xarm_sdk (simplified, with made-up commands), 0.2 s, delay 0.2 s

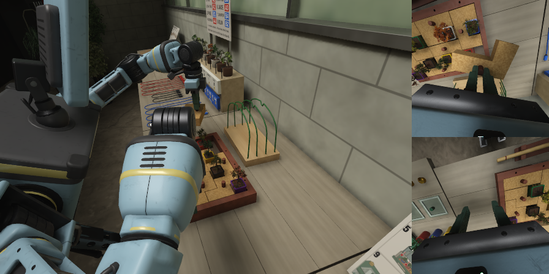R 413 -239 193, 0 0 -100, 2 100 0, 51. L 558 193 222, 0 0 -100, 46 89 0, 13. Base. Camera 378 -584 601, 21 80 -56, 95 -31 -8
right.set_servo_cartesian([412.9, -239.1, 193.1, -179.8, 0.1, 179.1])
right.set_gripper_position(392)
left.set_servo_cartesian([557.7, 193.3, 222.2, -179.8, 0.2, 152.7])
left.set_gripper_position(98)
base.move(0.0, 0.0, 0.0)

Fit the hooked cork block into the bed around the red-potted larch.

right.set_servo_cartesian([413.1, -239.0, 192.9, -179.9, 0.1, 179.1])
left.set_servo_cartesian([606.7, 156.3, 212.8, -179.7, 0.4, 177.0])
left.set_gripper_position(0)
